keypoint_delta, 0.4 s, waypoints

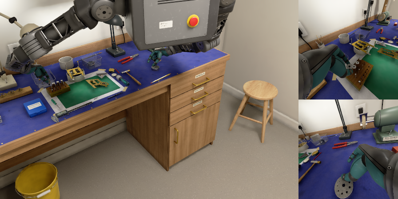R -12 832 1620, -62 70 -37, -51 1 86, 30, tips 16 15 124, 15 76 125, 6 43 74, -10 40 66. L -608 770 1323, 45 89 4, 9 0 -100, 5, tips 15 -33 124, 17 -62 125, 6 -45 63, -10 -43 56. Base. Camera 857, -2 57 82, 100 3 0

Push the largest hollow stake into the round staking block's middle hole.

R503488497514502478487501522t483479497i500514500m500500500r500500500 L543482478499500514499499503t505472488i504527488m500500499r500499499 B500500500
